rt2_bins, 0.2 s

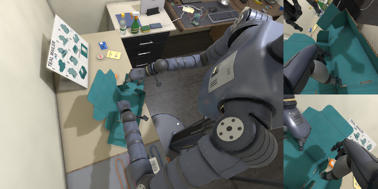R 456 -39 973, 25 13 -96, 82 49 28, 51, tips 15 2 125, 15 92 126, 6 44 75, -10 40 66, -22 39 60. L 441 110 878, 23 8 -97, -39 92 -2, 51, tips 17 -1 126, 18 -91 128, 6 -44 74, -10 -40 66, -21 -39 60. Base. Camera 313 380 1747, 6 -44 -90, -92 -38 12

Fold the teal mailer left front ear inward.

0 126 140 126 120 130 168 115 128 126 128 128 129 128 128 128 128 128 128 128 128 128 128 117 151 141 115 134 168 126 128 125 128 127 129 128 128 128 128 128 128 127 127 128 127 128 128 128
